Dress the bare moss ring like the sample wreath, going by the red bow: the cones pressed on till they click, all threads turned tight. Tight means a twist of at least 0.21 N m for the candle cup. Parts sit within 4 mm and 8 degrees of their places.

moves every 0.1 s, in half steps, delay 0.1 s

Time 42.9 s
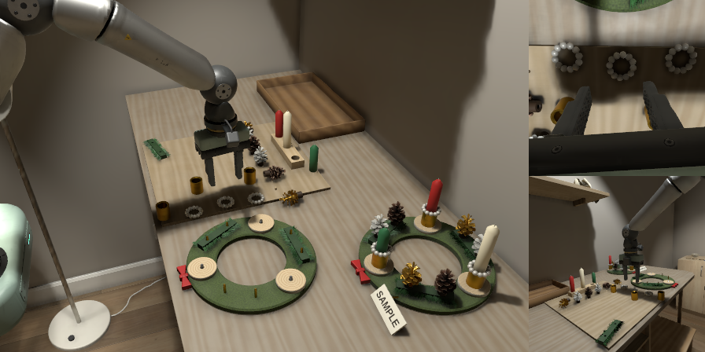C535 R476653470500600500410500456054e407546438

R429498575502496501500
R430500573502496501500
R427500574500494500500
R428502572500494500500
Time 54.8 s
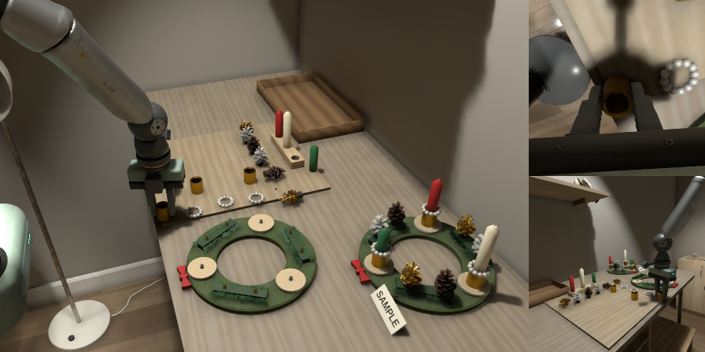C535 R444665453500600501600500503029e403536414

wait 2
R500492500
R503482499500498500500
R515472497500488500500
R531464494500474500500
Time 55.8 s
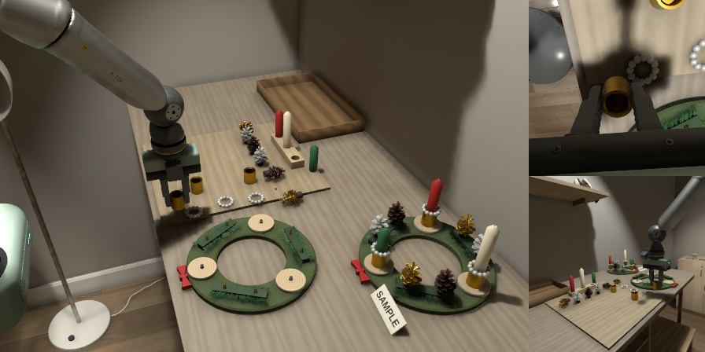C535 R456656451499600500593500538029e404536408

R586486486500424500500
R585488488501424498500
R585492488501426498500
R586498486500426500500
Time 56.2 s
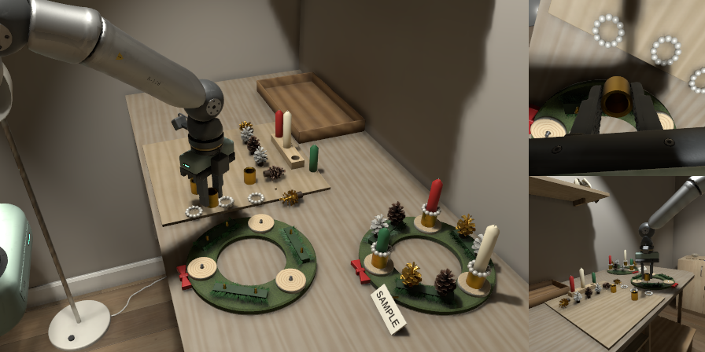C535 R475652448499600500557500582029e416543402

R586504486500426500500
R582510488501428498500
R564520492501444498500
R542528494500462500500
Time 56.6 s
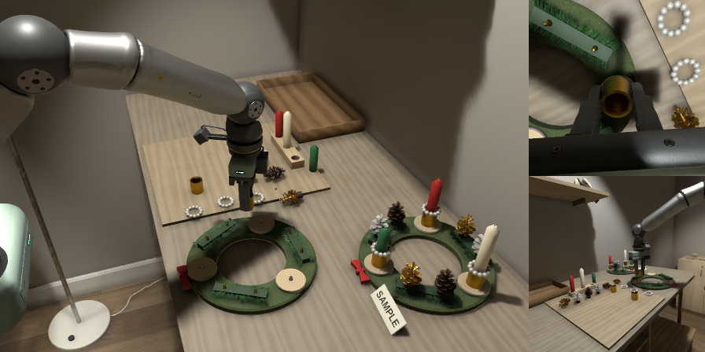C535 R493653445499600500504500600029e428554397

R520526497500480500500
R504520500
R500510500
hold
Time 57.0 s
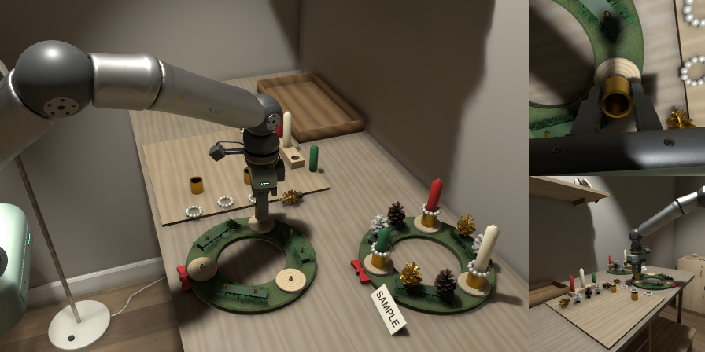C535 R499658444499600500486500599029e434561396

hold
hold
R497502501
R496506500
R497512501
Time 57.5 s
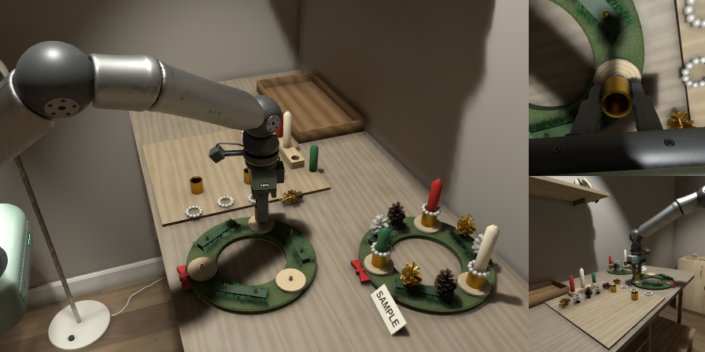C535 R499659444499600500486500599029e434561396

R500514500
R500510500
hold
hold
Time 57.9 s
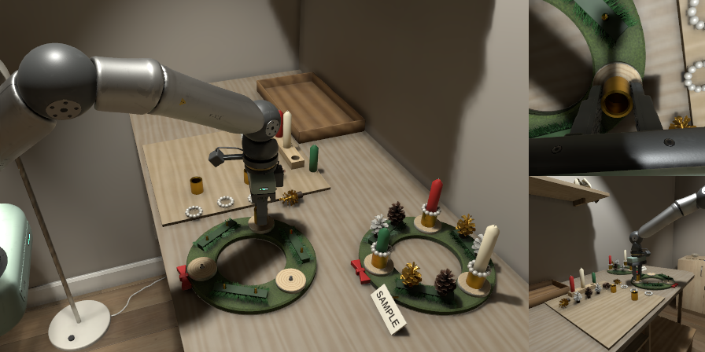C535 R499661444499600500486500599029e434562396

R499502502498546499506
R499502502498594499500
R499502502500610500500
R499502502500610500500
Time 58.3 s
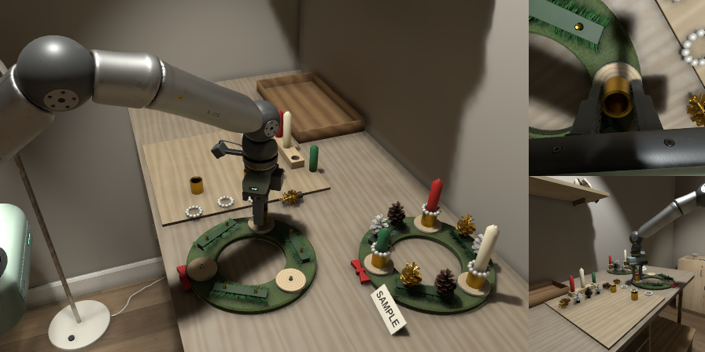C535 R499661444499600500531500595029e433560399

R499502502500610500500
R499502502500610500500
R500502500500610500500
R500502500500610500500
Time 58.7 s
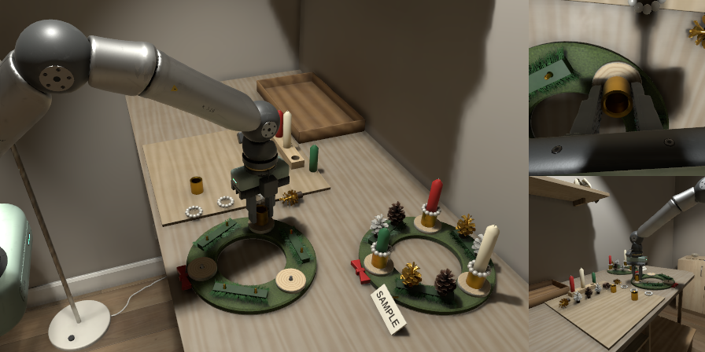C535 R499661444500600501592500540029e431557406

R500502500500610500500
R500502500500610500500
R500502500500610500500
R500502500500610500500
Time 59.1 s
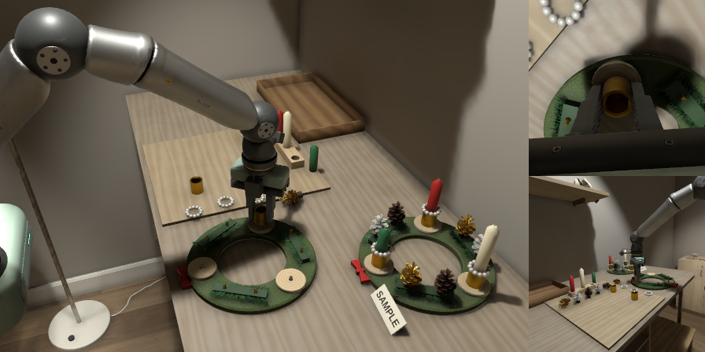C535 R499661444500600501591500458029e428555413

R500502500500610500500
R500502500500610500500
R500502500500610500500
R500502500500610500500
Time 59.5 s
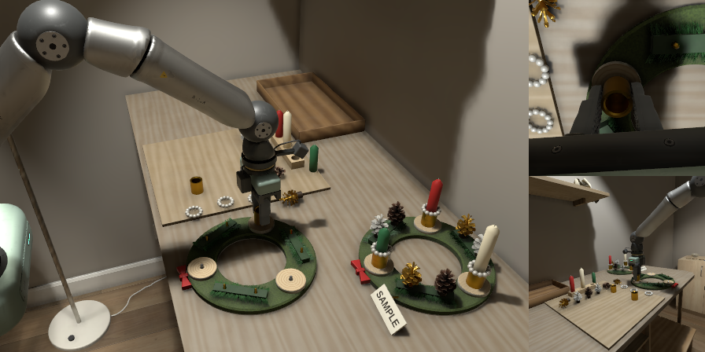C535 R499661444501600500528500404029e425554421

R500502500500610500500
R500502500500610500500
R500502500500608500500
R500502500500608500500
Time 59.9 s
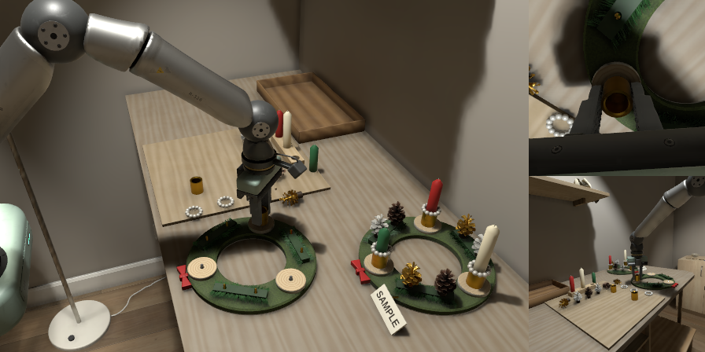C535 R499661444501600500447500415029e423554428

R498502499500610500500
R498502499500610500500
R498502499500610500500
R500502500500610500500
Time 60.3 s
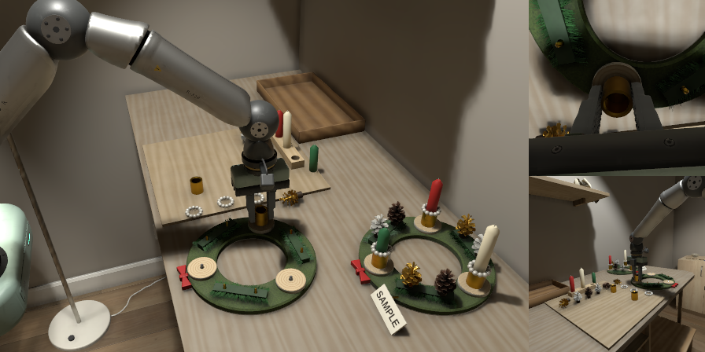C535 R499661444500600499401500483029e421556436

R500502500500610500500
R500502500500610500500
R499502502500610500500
R499502502500610500500
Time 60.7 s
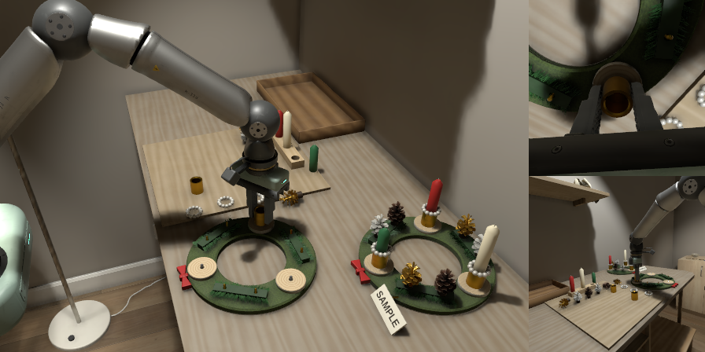C535 R499661444499600499422500563029e420559443

R499504502500608500500
R499502502500600500500
R500502500500564500500
hold
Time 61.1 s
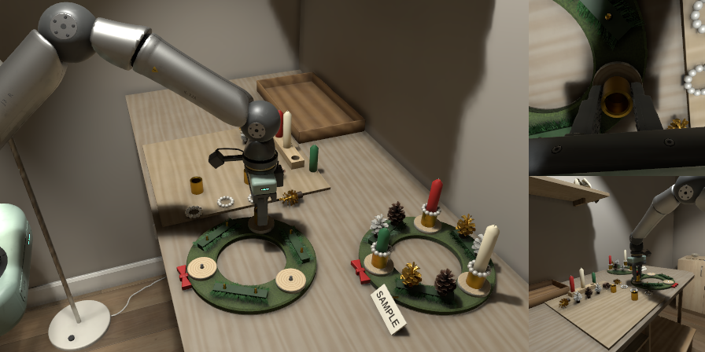C535 R499661444499600500487500599029e418563450

hold
hold
R500504500500500500510
R500504500500500500508
R500502500
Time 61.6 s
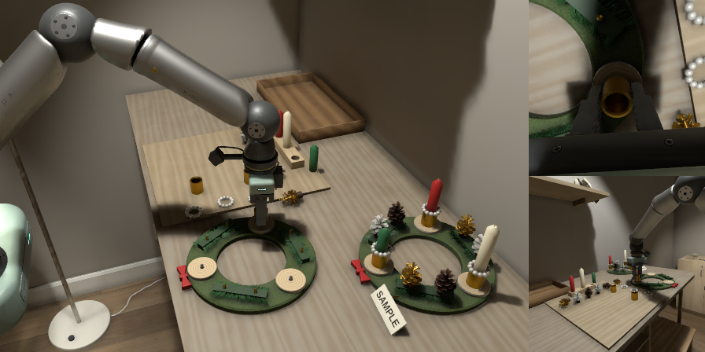C535 R499661444499600500492500600038e418563451

hold
R500500500500474500500
R500500500500430500500
R500500500500402500500
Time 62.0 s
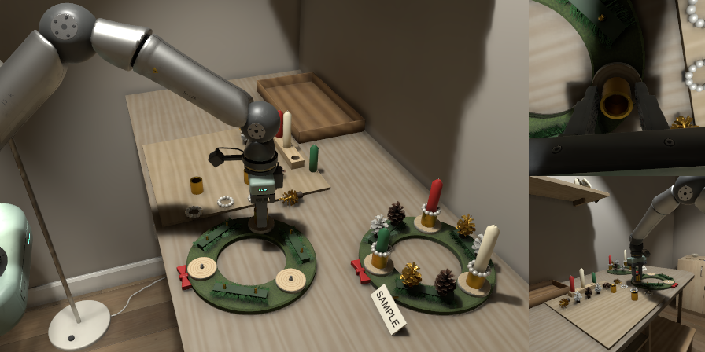C535 R499662444499600500484500599037e418563450

R500498500502394501500
R500500500502392501500
R500500500502392501500
R500500500502392501500
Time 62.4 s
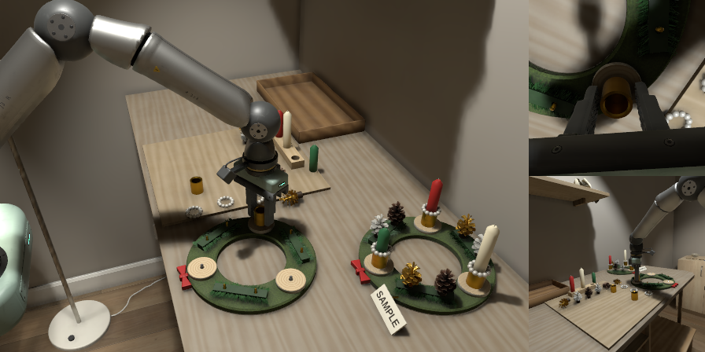C535 R499662444499600500418499558037e420559443

R500500500502392501500
R500498500502392501500
R500500500501392498500
R500500500501392498500
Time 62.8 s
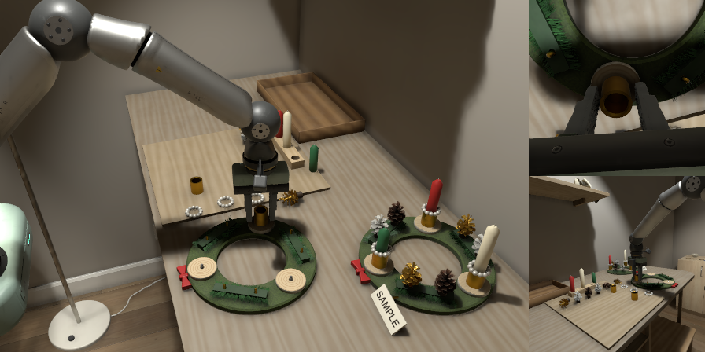C535 R499661444499600500402499478037e422557436

R500500500502394501500
R500500500501394503500
R500500500500392500500
R500500500502392501500
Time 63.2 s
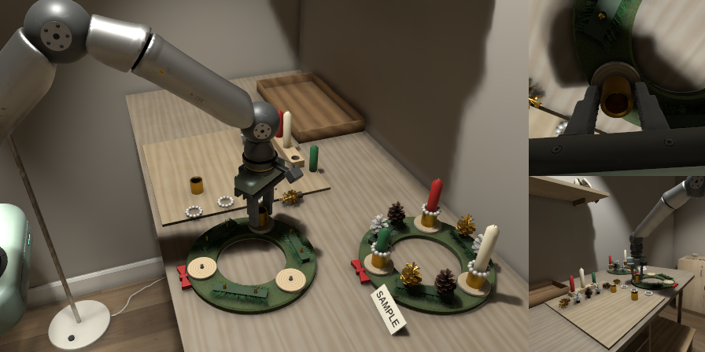C535 R499662444499600500450499414037e424555429

R500500500502392501500
R500500500500392500500
R500500500500394500500
R500500500502394501500
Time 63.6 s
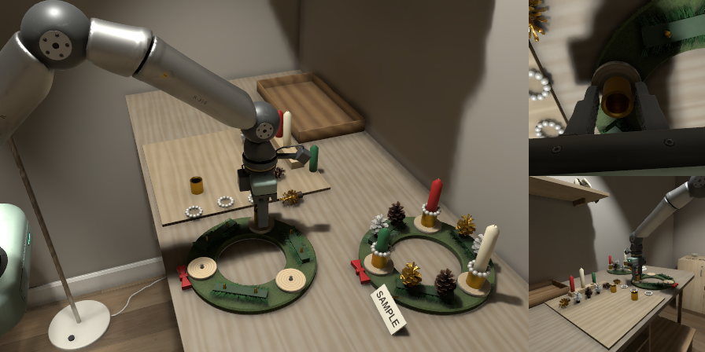C535 R499661444499600500531500405037e426555422

R500500500502392501500
R498500499500392500500
R500502500500392500500
R500502500502392501500
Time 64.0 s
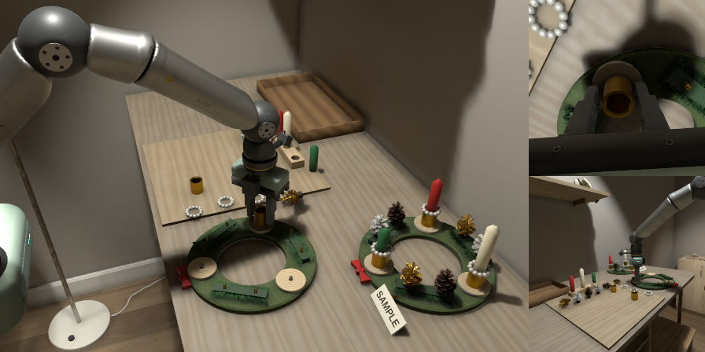C535 R499661444499600500591500458037e428555415

R500500500502392501500
R500500500500392500500
R500500500500394500500
R500500500502394501500
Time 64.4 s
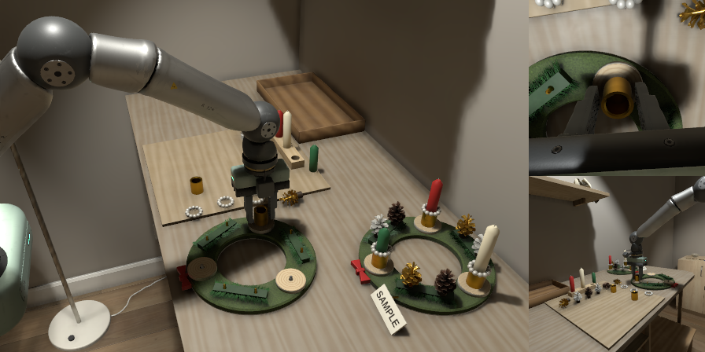C535 R499662444499600499592501539037e430557408

R501500498502392501500
R500500500502392501500
R500500500502392501500
R500500500500392500500
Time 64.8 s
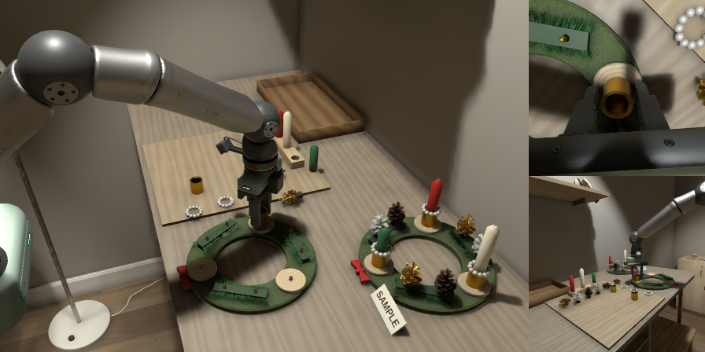C535 R499661444499600500533501594037e433559401

R500500500500392500500
R500502500502414501500
R501500498502452501500
R500500500500480500500
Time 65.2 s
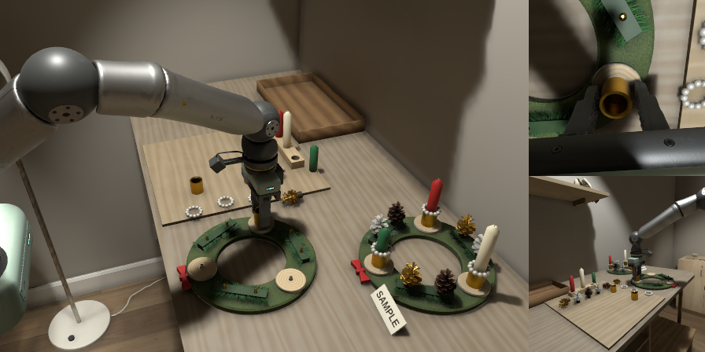C535 R499662444499600499459500591037e435563394

hold
hold
R499500502500500500496
hold
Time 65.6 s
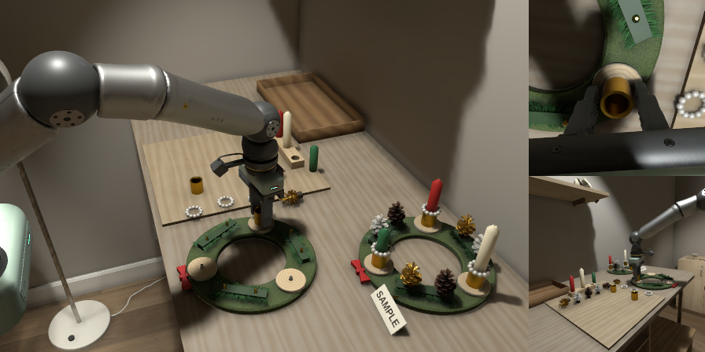C535 R499662444499600499451500587037e436563394

R500500500500500500496
hold
R500500500500500500496
hold
R500500500500508500500
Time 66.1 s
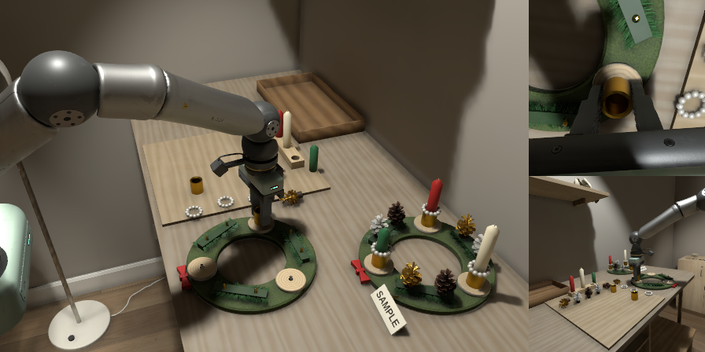C535 R499662444499600499450500587029e436563394

R500500500500544500500
R500500500500584500500
R500500500500600500500
R500500500498602499500e490486522
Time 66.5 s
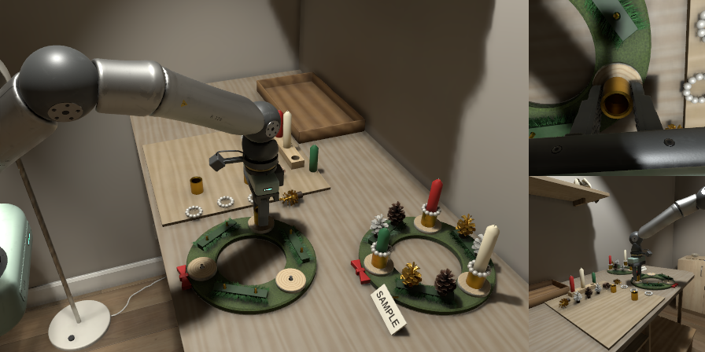C535 R499662444499600500482500598029e435562396

R500500500498602499500
R500500500498602499500
R500500500498602499500
R500500500497602501500
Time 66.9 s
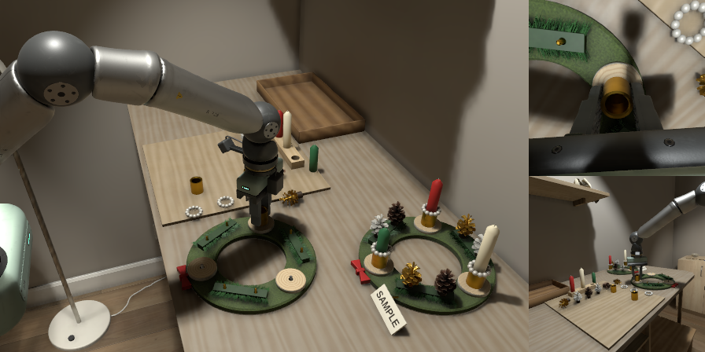C535 R499662444499600500548500588029e432559402

R498500499497602501500
R498500499497602501500
R498500499497604501500
R498500499497604501500
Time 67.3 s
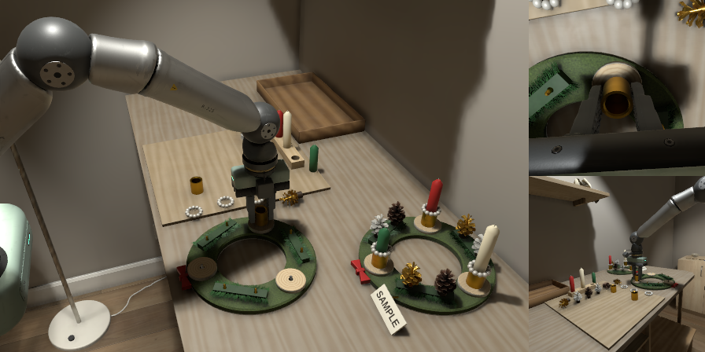C535 R499662444499600501598500518029e430556408

R498500499497602501500
R498498499497602501500
R498498499499602502500
R498498499499602502500
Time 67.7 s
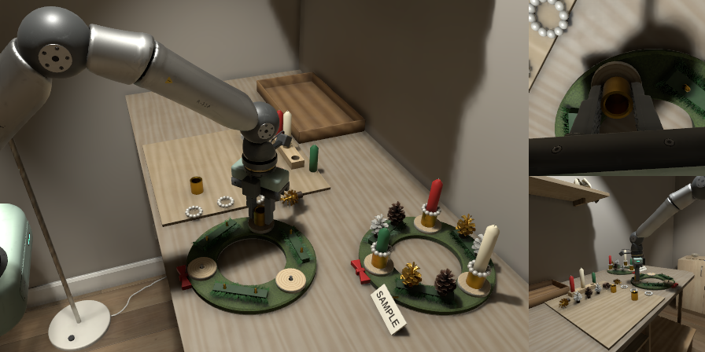C535 R499662444500600500582500442029e428555416

R498498499499602502500
R500498500499602502500
R500498500499602502500
R500498500499602502500
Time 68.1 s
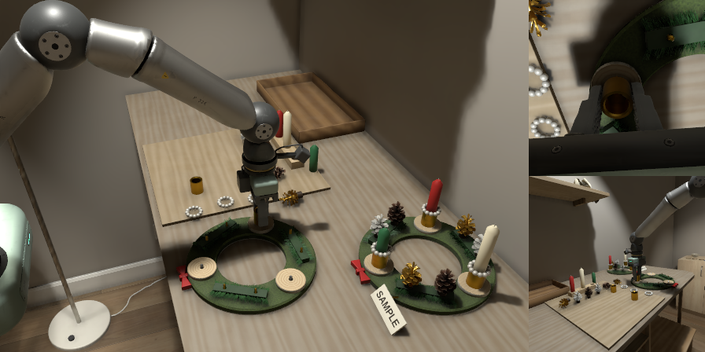C535 R499662444500600500517500401029e426554422

R500498500497602501500
R500498500498602499500
R500498500498602499500
R500498500497602501500
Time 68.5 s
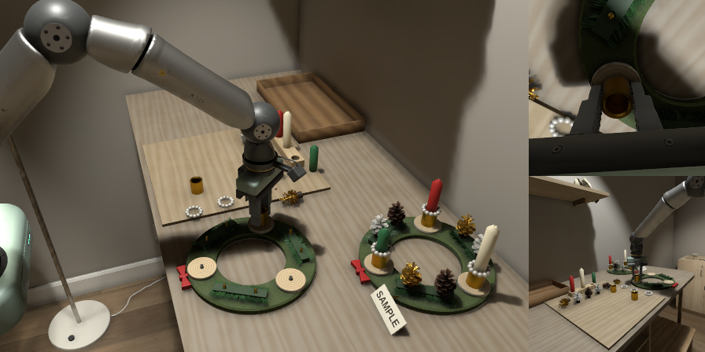C535 R499662444499600500442500419029e424555429

R500498500497602501500
R500498500497604501500
R500498500497602501500
R498498499497602501500
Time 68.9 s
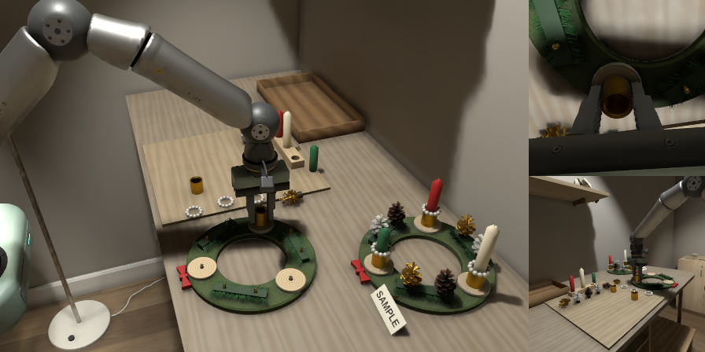C535 R499662444499600500401499484029e422556436

R498498499497602501500
R498498499497602501500
R500498500497602501500
R500498500497604501500
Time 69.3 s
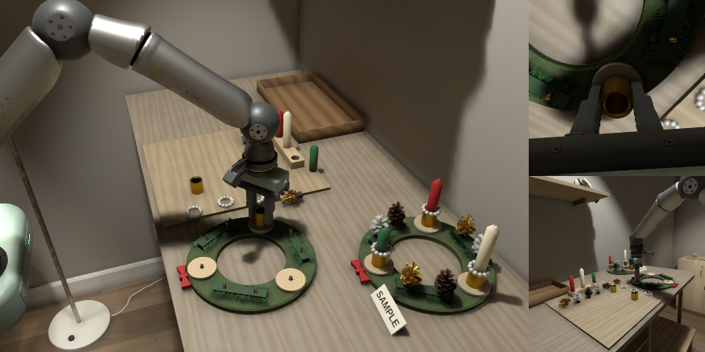C535 R499662444499600500419500559029e420559443

R500498500498602499500
R500498500498594499500
R500498500498558499500
R500498500500520500500
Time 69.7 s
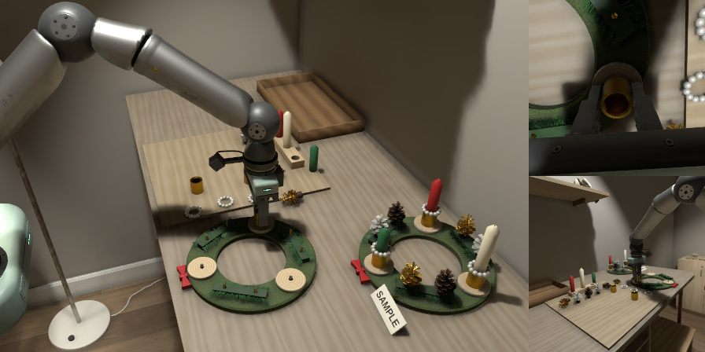C535 R499662444499600500482500598029e419563450

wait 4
R498496499
hold
hold
hold
R500496500500500500510
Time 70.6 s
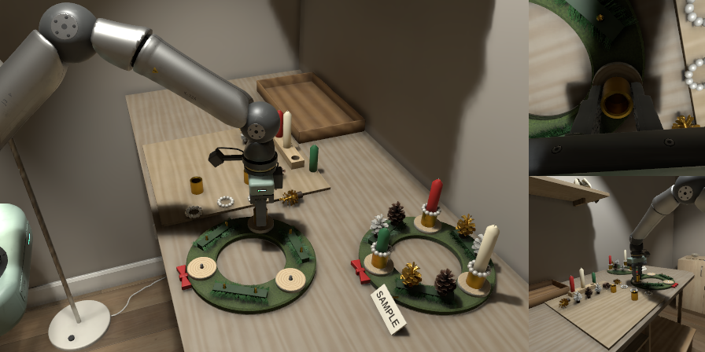C535 R499662444499600500491500600029e418563450

R500496500500500500508
hold
hold
R500502500500476500500
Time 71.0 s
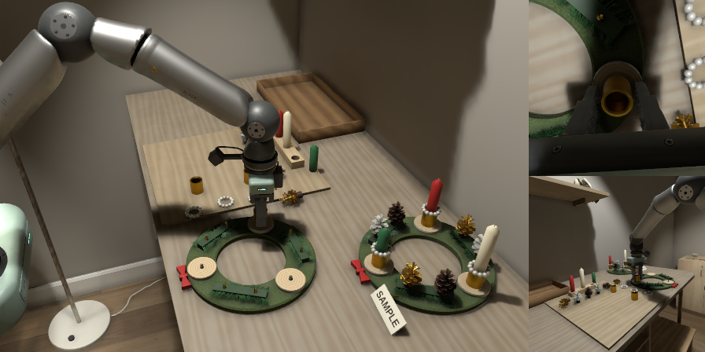C535 R499661444499600500491500600037e418563450

R500500500500432500500
R500500500500402500500
R500500500500394500500
R500500500502392501500
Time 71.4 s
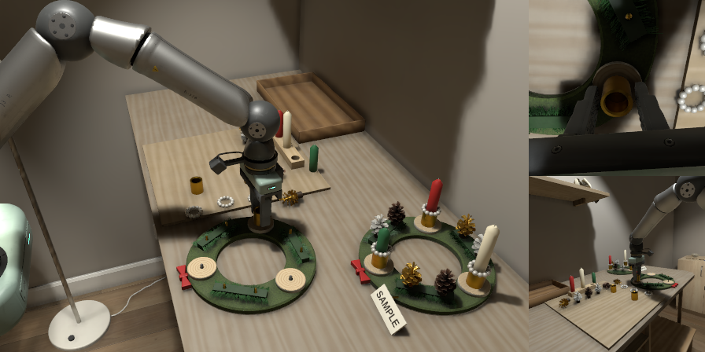C535 R499661444499600499449500586037e419561447

R500498500502392501500
R501500498502392501500
R500500500502392501500
R500500500502392501500
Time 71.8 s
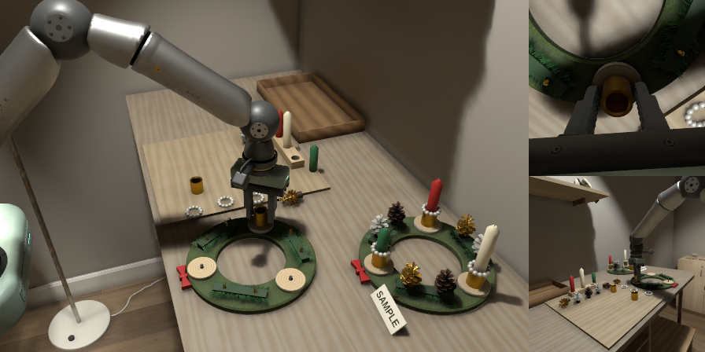C535 R499661444499600499402499520037e421557439

R500500500500392500500
R500500500500394500500
R498500499502392501500
R500500500502392501500
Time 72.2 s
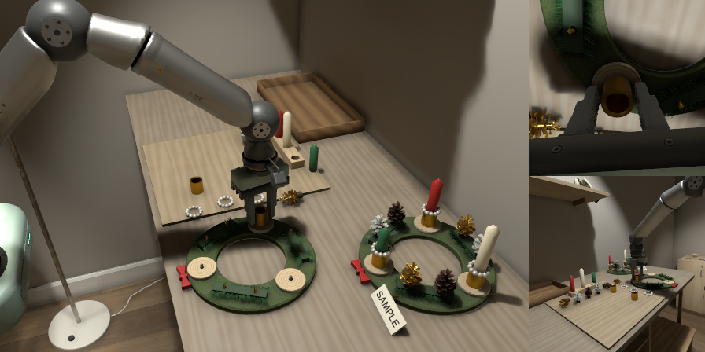C535 R499661444499600499419499441037e423555432

R500500500502394501500
R500500500502392501500
R501500498502392501500
R500500500500392500500
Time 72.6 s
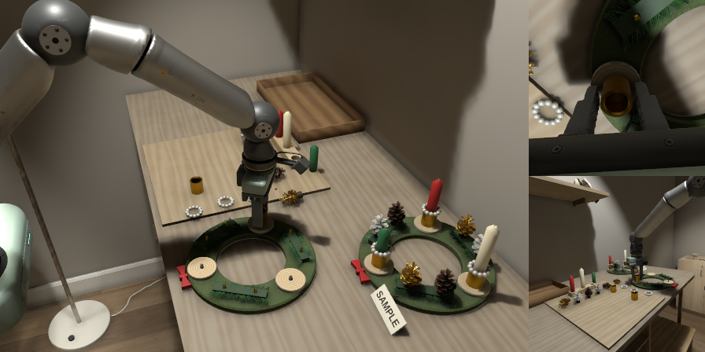C535 R499661444499600500489500401037e425555425

R500500500500392500500
R500498500502392501500
R500500500502394501500
R500500500500394500500
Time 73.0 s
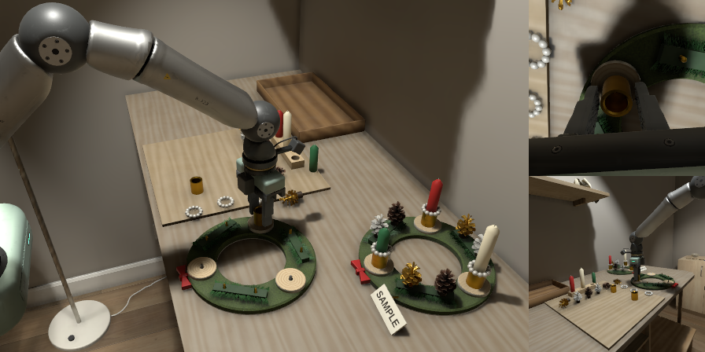C535 R499661444499600500566500425037e427555418

R500500500500392500500
R500500500502392501500
R500502500502392501500
R500502500502392501500
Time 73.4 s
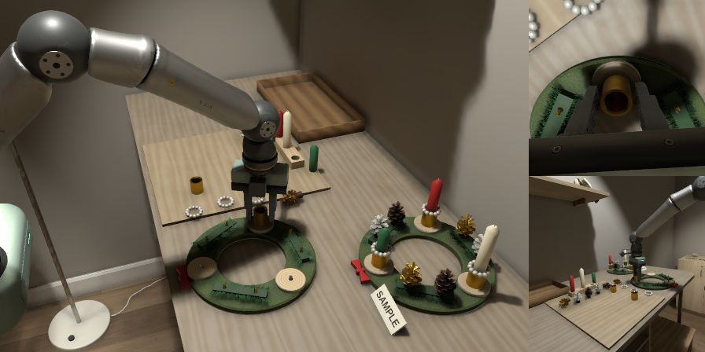C535 R499661444499600500600501498037e429556411

R500500500500392500500
R500500500500392500500
R499500502502392501500
R500500500502392501500
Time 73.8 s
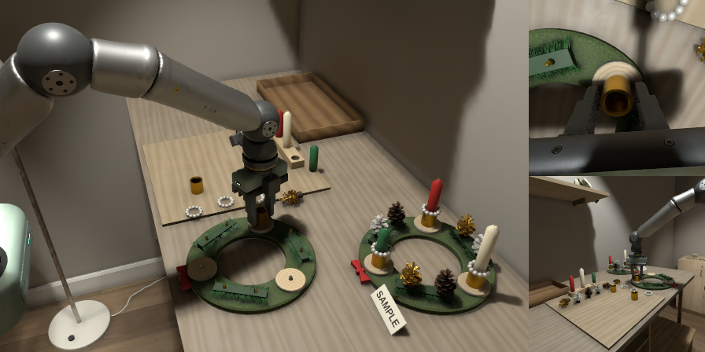C535 R499661444499600499568501573037e432558404

R501500498502392501500
R500500500502394501500
R500500500502394501500
R500500500500414500500
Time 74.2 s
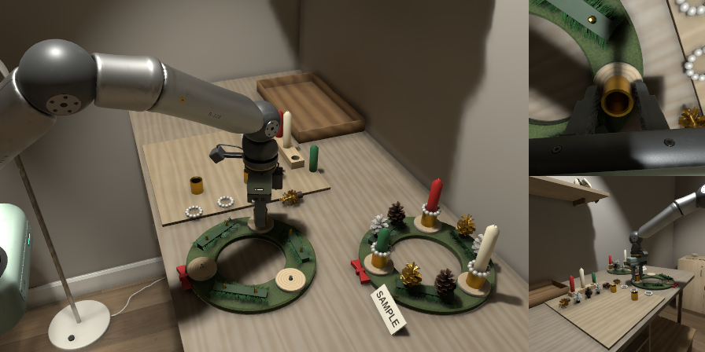C535 R499661444499600499492500600037e434561397

R500500500501450498500
R500500500500480500500
hold
hold
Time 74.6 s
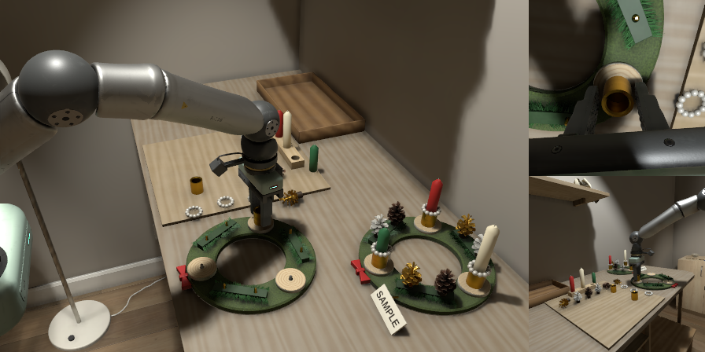C535 R499661444499600499451500587037e435563394

R497500501500500500496
hold
R500500500500500500496
hold
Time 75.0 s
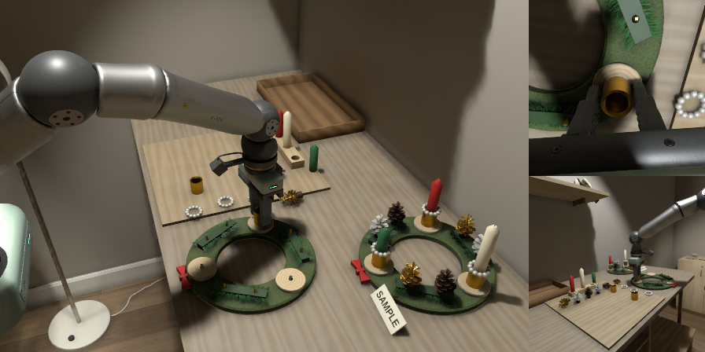C535 R498661444499600499451500587033e435563394

R500500500502500501496
hold
R500500500500508500500
R500500500500544500506
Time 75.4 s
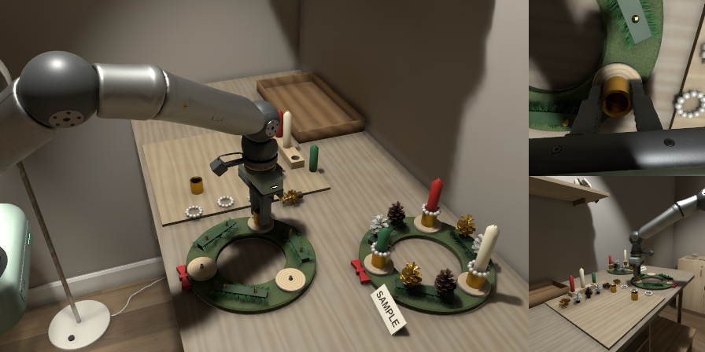C535 R499661444499600499451500587029e435563393

R500500500498582499500
R500500500498600499500
R501500498498602499500
R501500498498602499500
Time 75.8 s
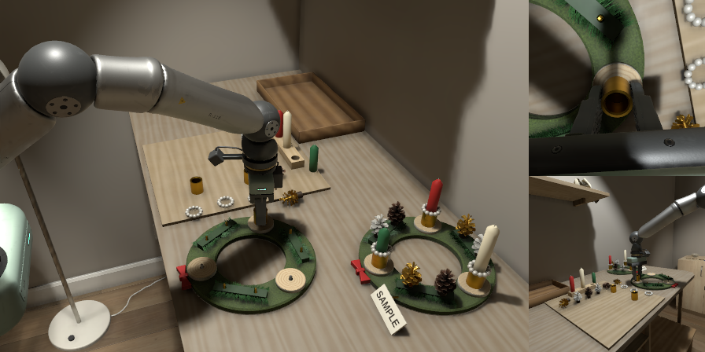C535 R498661444499600500501500600029e434561398

R501500498498602499500
R501500498497602501500
R501500498497604501500
R501500498496604500500
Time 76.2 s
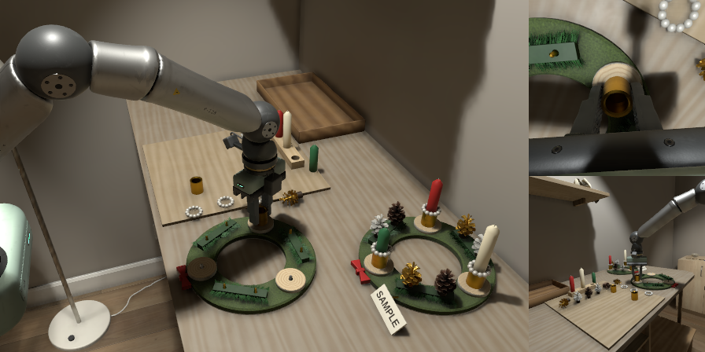C535 R499661444499600501571500570029e431558404

R501500498496602500500
R501500498497602501500
R499500497497602501500
R499500497497602501500
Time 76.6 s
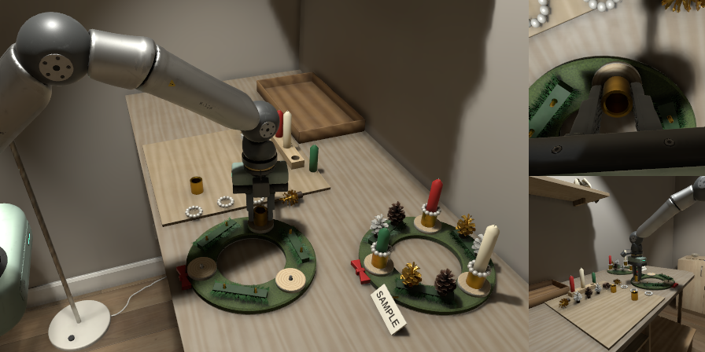C535 R499661444500600500600500498029e429555411

R499500497499602502500
R499500497499602502500
R498500499497602501500
R498500499497602501500
